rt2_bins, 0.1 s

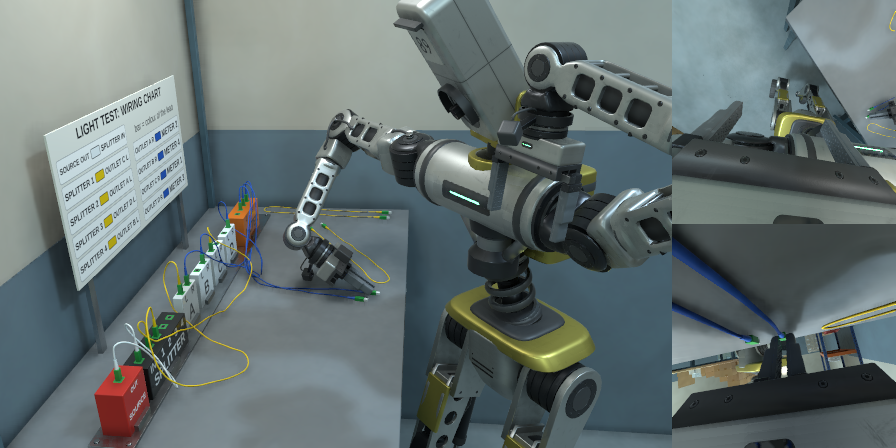R 91 -336 17, -58 58 -57, -71 -71 0, 8. L 159 176 387, 8 -5 -100, -1 -100 5, 110. Base. Camera 792 742 726, -46 -80 -39, -86 51 -3

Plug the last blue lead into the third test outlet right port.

0 129 127 134 128 127 127 254 128 128 128 128 128 128 0 128 128 128
